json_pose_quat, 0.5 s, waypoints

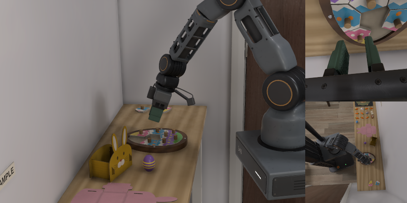R 409 -291 84, 34 -6 -94, 17 99 0, 30. Base. Camera 617 1336 690, -12 -94 -32, -99 13 -3
{"arm": {"position": [0.409, -0.291, 0.084], "rotation": [0.173, 0.085, 0.981, -0.015], "gripper": 0.030}, "base": [0.000, 0.000, 0.000]}

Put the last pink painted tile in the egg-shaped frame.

{"arm": {"position": [0.350, -0.478, 0.086], "rotation": [0.179, 0.227, 0.956, -0.044]}}
